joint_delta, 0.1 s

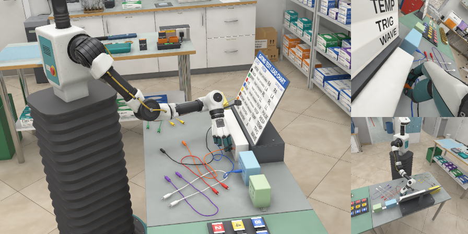R joints 26 21 59 -18 -97 114, 423 -526 37, 8 -6 -99, -56 -83 1, 5, tips 14 35 124, 25 57 126, 9 54 125, -10 41 57, -22 41 51. Torso joints 450. Base. Camera -672 -1648 969, 53 72 -44, 79 -61 -6

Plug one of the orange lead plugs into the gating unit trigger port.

R514498484495517499495t505531485i495481492m496486493r499501499l500500500 B500500500
